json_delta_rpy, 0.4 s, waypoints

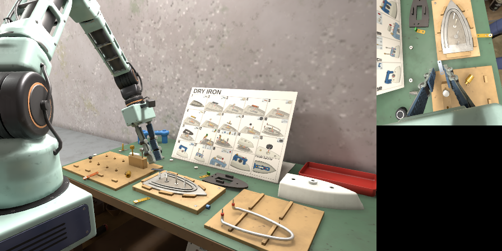R 479 152 899, 4 -37 -93, -98 -18 3, 27. Base. Camera -108 -480 1204, 75 62 -23, 63 -78 -2

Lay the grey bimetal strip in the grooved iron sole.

{"arm": {"position": {"x": -3.5, "y": -4.0, "z": -27.8}, "rotation": {"roll": 6.4, "pitch": 1.4, "yaw": -0.7}}}
